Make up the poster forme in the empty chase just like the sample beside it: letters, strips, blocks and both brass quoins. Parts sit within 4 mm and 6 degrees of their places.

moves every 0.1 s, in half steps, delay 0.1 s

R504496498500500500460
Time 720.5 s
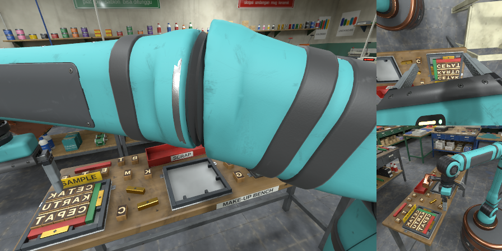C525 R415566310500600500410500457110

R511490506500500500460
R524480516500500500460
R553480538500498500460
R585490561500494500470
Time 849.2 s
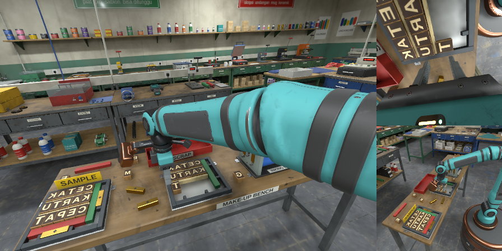C525 R470609372500600500529500404047

R370476552
R365482552
R365484552
R365488552
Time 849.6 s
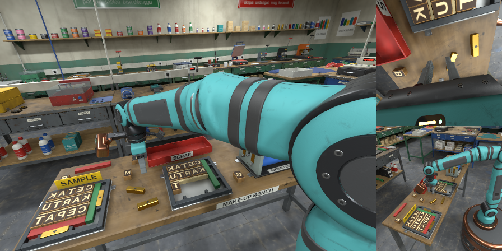C525 R445606382501600499529499404032

R366492554
R365494552
R366496554501498502500
R367498551
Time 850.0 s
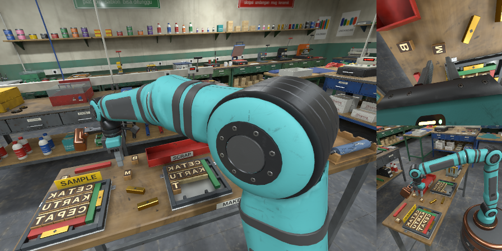C525 R420605391501600499529499404032

R370512552
R372526551
R382538549
R395540544
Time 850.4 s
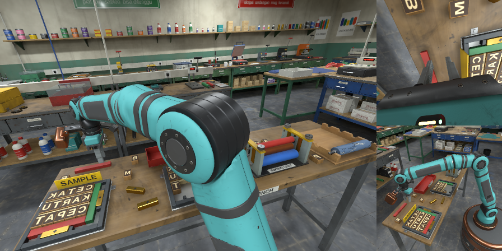C525 R396609401501600499529499404032

R421536530
R450530520
R478516510
hold
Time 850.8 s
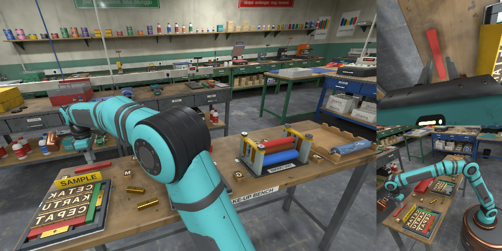C525 R385615405500600499529499404032

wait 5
R504496498
hold
hold
R502516499
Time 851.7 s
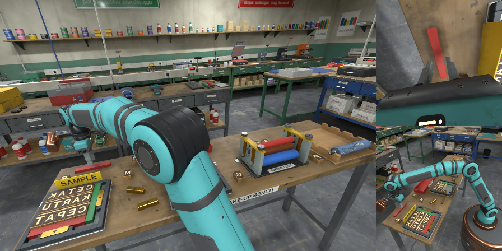C525 R385615406500600499529499404032

R500532500
R500536500
R502524499
hold
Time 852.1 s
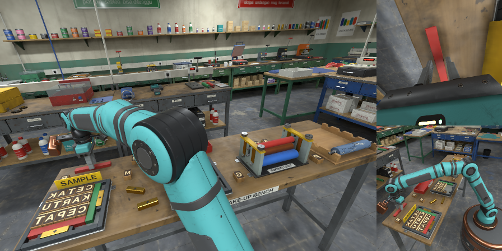C525 R384621406500600499529499404032

R504500498
hold
R502498499500500500481
hold
hold
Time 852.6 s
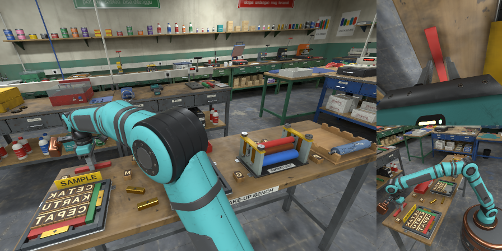C525 R385622406500600499529499404023

hold
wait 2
R502472499
R506446498
R523430492
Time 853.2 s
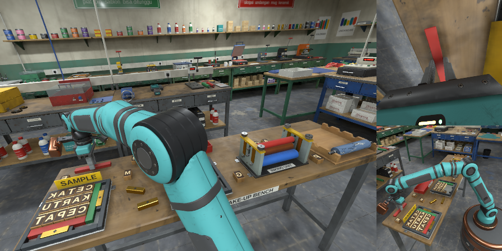C525 R384620406500600499529499404021

R546434485
R583444470
R616450456
R641454448
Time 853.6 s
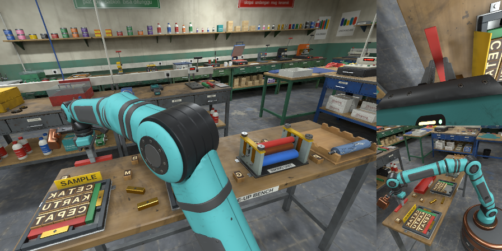C525 R394609402500600499530499404021

R648458444
R650468444
R652480443
R654492442
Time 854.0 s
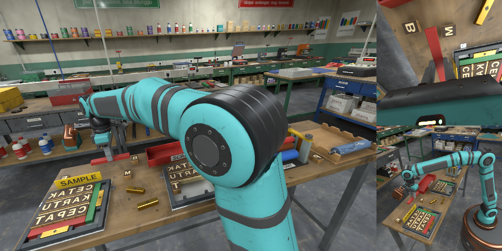C525 R421602392500600499530500404021

R654500444
R654504444500502500500
R654506442
R654506442
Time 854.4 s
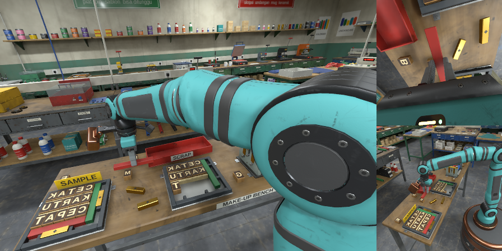C525 R449603382499600499529500404021

R654510442
R653514445
R651518446
R644520446
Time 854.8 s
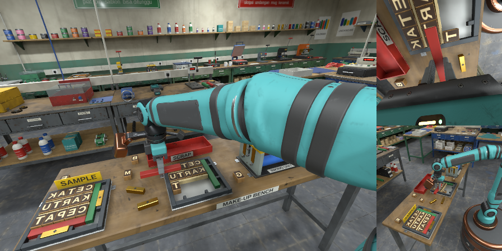C525 R476605372499600499529500404021

R631524450
R597530462
R562532477
R528522490
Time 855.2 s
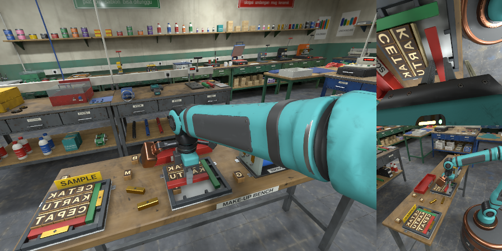C525 R498610364499600500529500404021

R512510497
hold
hold
hold
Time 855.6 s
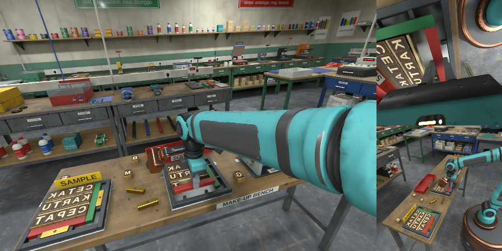C525 R500613363500600499529500404021

hold
hold
R499498498
hold
R499498498
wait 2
R499512498
R499528498
R501536497
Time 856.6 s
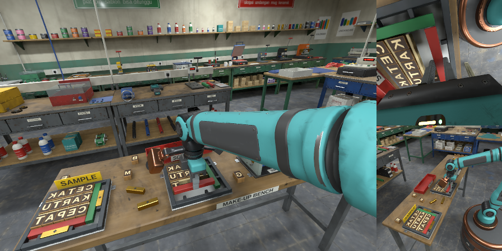C525 R500615363500600499529500404021

R501532497
R501520497
hold
R501500497
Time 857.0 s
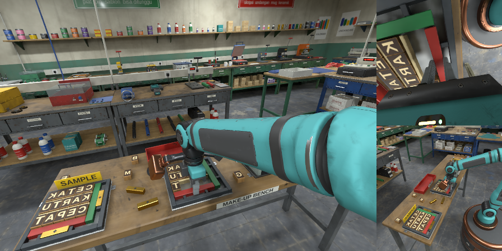C525 R500620363500600499529499404021

hold
hold
hold
R499498498500500500510
R499498498500500500505
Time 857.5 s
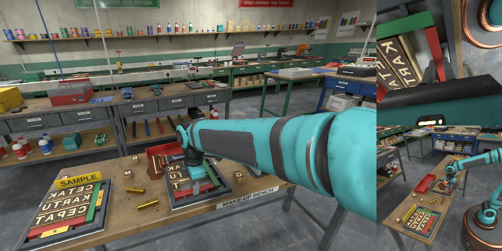C525 R500620363500600499529500404021

hold
hold
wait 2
R502474499
R505450502
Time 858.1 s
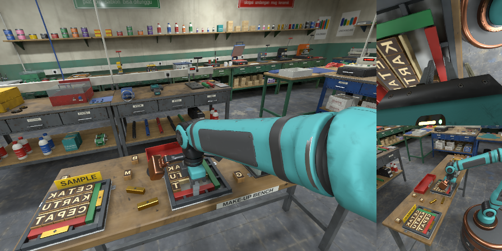C525 R500620363500600499529499404026

R519432514
R539432529
R568434551
R591434569501502497526
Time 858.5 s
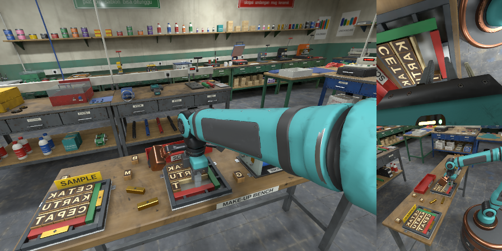C525 R504608366499600499529500404026

R606434583
R610434588501502497500
R612432587500502500500
R613432589
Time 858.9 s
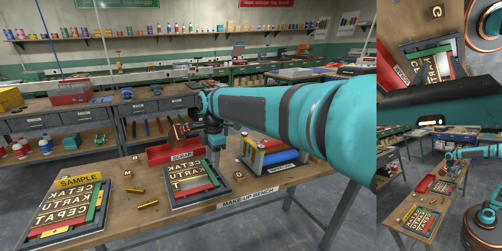C525 R523597381499600500528500404052

R614432588
R614436588501502497500
R614446588501504497500
R615460590
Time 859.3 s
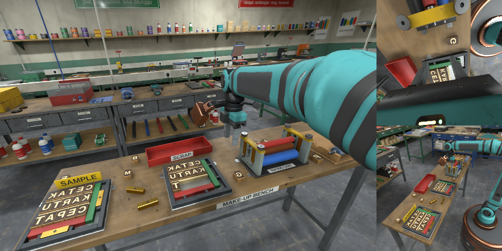C525 R543585397499600499527500404052

R616480591
R617496593501502497500
R613524590
R609548586501502497500
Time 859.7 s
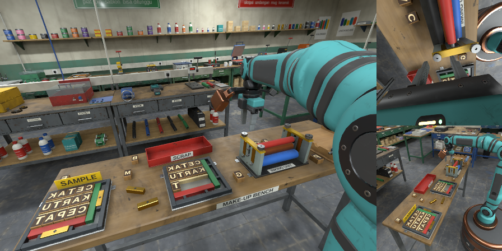C525 R564581414499600499525500403052

R607566582
R606572583501502497500
R603572582
R594574575
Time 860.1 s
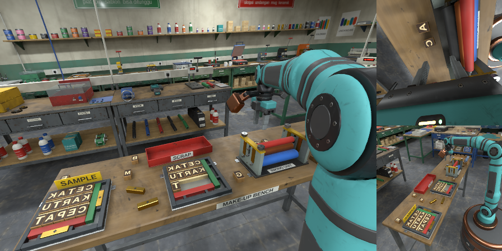C525 R584593430500600499524500403052

R570576555
R544578536
R520570515
R506556504
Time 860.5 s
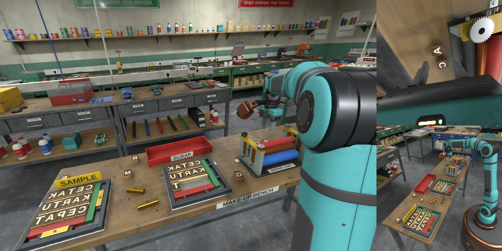C525 R596607440500600499524499403052

R499534498
hold
R499500498
hold
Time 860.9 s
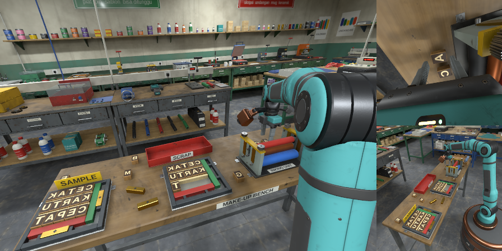C525 R596613440500600500524500403052

hold
R499514498
R499530498
R499534498
R499522498
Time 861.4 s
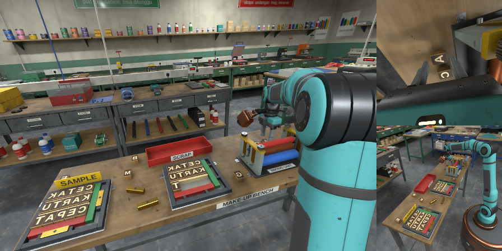C525 R596617440500600500524500403052

hold
hold
hold
R499496498500500500483
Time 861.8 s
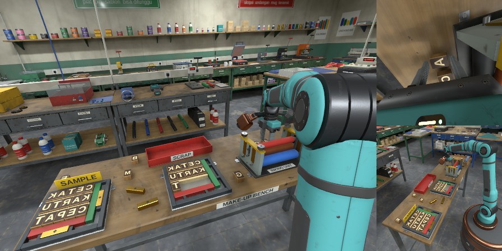C525 R596619440500600500524500403052

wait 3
R499498498500500500492
hold
hold
R499474498
R498448496
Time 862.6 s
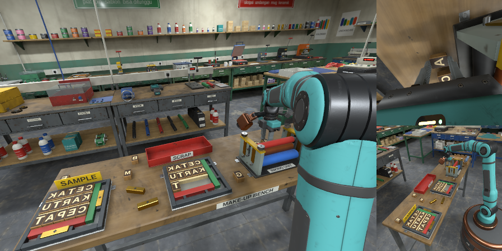C525 R596619440500600499524499403041

R492420491
R480408485
R453406468
R427408451
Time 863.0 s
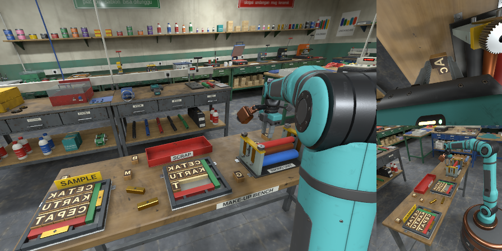C525 R594606439500600500524500403041

R406408434
R397408429
R397410429501498502500
R397418429
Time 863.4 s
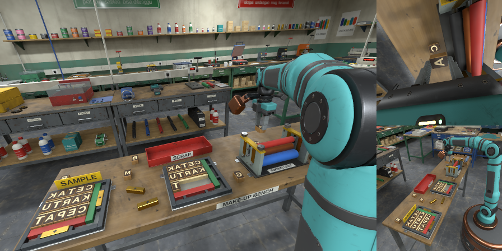C525 R578589428501600500524500403041

R396440427
R391464425498498501500
R383488420
R377502418
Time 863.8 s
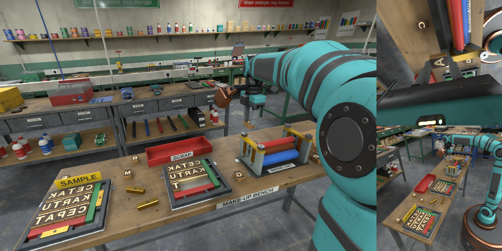C525 R558579415501600500525500403041

R376522416501498502500
R379542417
R382556418501496502500
R383562420
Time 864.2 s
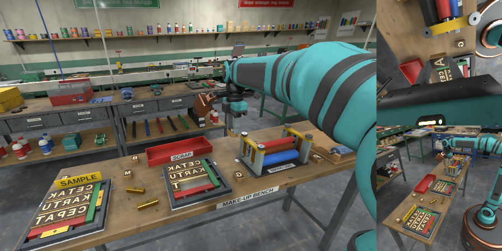C525 R536584400501600500526500403041

R383562420
R383562420499498503500
R384562419
R385562421
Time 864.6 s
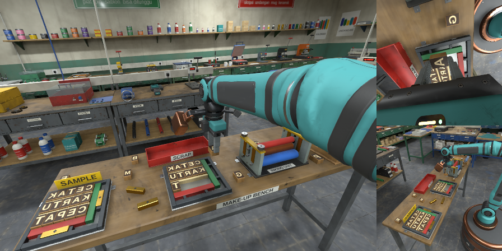C525 R515595386501600500528500404041

R389560424
R398556431
R422548446
R447538464
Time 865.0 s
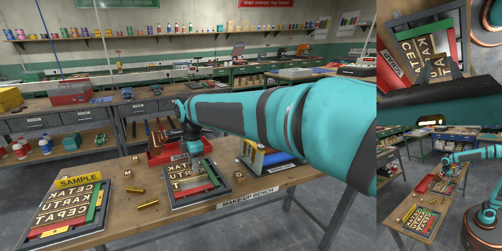C525 R496606372501600500528500404041

R474522481
R490510491
hold
hold
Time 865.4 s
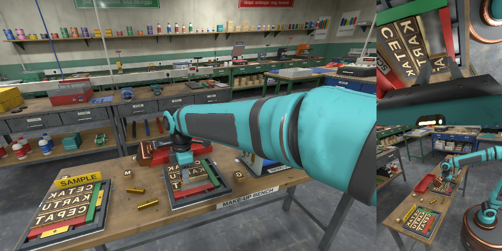C525 R491610369500600500528500404041

hold
R500514500
R500528500
R500532500
R497524499
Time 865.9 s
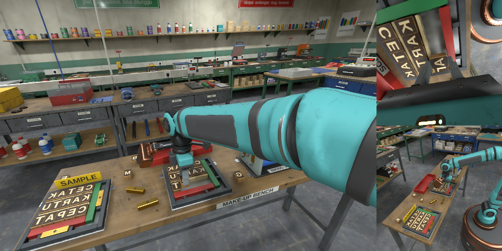C525 R491614369500600500528500404041

R497514499
R497506497
R499500498
R499498498
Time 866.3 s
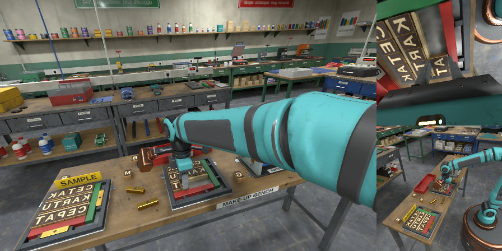C525 R490617369500600500528500404041

hold
hold
R501498497500498500510
R501498497500498500506
hold
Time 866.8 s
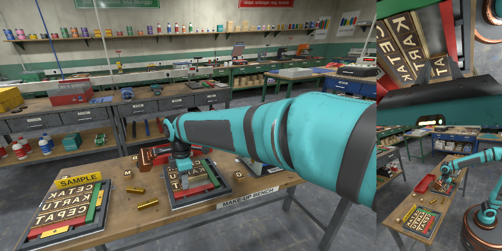C525 R490617369500600500528500404051

hold
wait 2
R510476502500502500500
R526456504500504500500
R562438512500518500500
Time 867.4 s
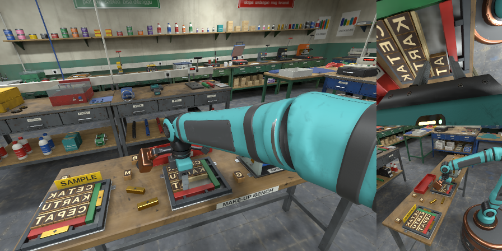C525 R491615369500600499528499404047

R598434519500534500500
R626430528500556500500
R637428530502570499505
R642428532501584497500
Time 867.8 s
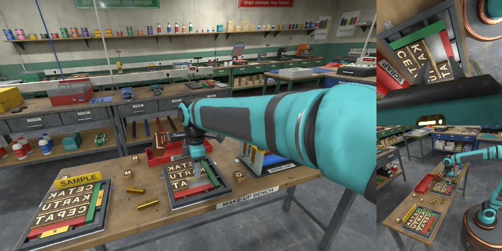C525 R508603373499600499504499400047

R644428531501592497500
R644426531499598498500
R644428529499602498500
R642440530501606497500
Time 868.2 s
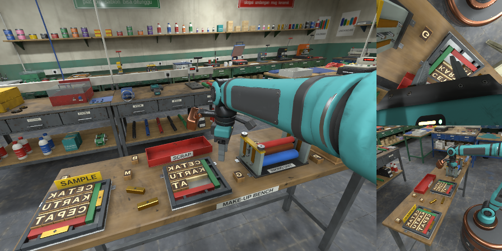C525 R534590379498600499449499414052

R639456529500608496500
R637476530500608496500
R635490529499606498500
R635498531499606498500
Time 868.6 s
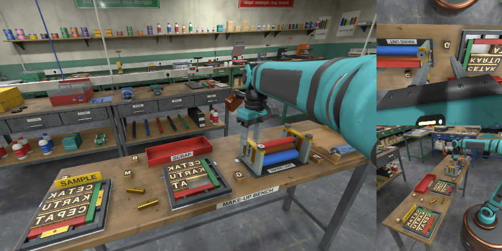C525 R559582385499600500406499465052

R637498530501606497500
R640498531500608496500
R644498529498608496500
R649500531499606498500
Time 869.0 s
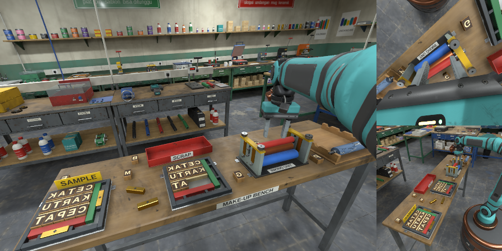C525 R584582391499600500405499532052

R653500532499604498500
R656500533499600498500
R653500532498592496500
R635508529498572496500
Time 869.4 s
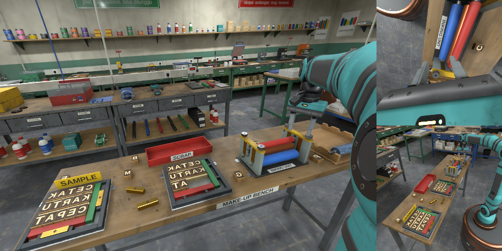C525 R611582397499600500444499583052

R608520523498552496500
R577554517501530497500
R553590512
R540620507
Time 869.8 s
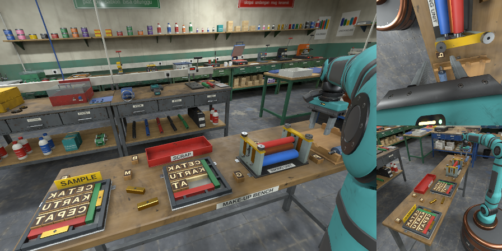C525 R630589401500600500472500596052

R533626505
R525606502
R515574500500502500500
R506536499
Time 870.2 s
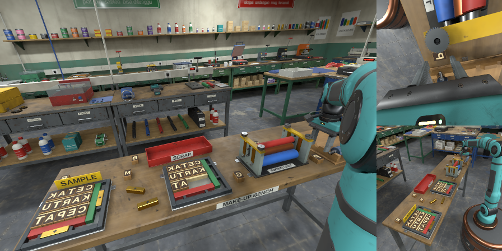C525 R636610403500600500472500596052

R502512499
hold
hold
hold
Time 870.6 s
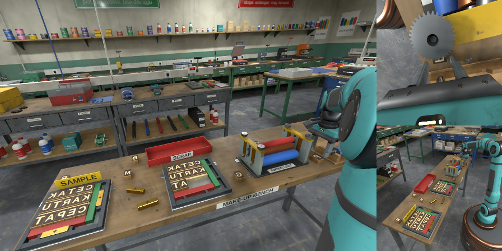C525 R637613403500600500473500596052

hold
hold
R497496497
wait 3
R501514497
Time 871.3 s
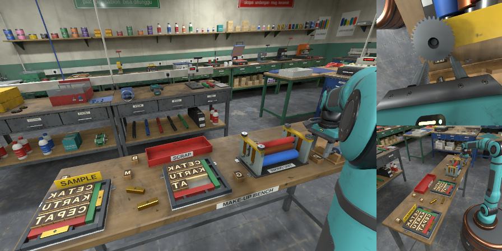C525 R636613403500600500473500596052

R501530497
R499534498
R499522498
R499508498
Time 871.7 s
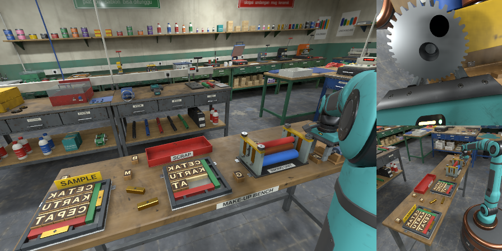C525 R637619403500600500473500596052

hold
hold
R498498496500500500483
hold
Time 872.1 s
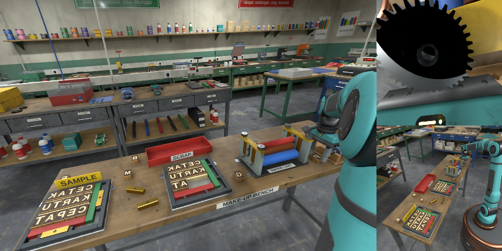C525 R637619403500600500473500596046

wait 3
R499498498500500500492
hold
hold
R499474498
R497444499
R492400497
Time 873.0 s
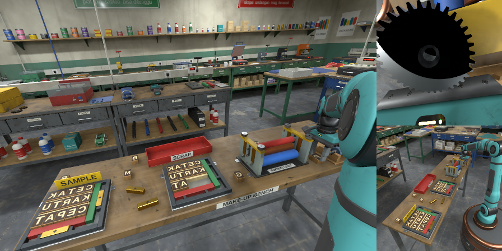C525 R637617403500600500473500596041

R485370496
R479354492
R474356491
R470378491
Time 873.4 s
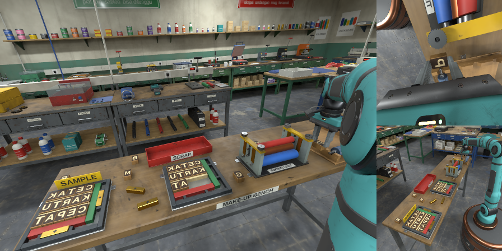C525 R634595402500600500473500596041

R460408489
R432448484
R400474476
R371490469
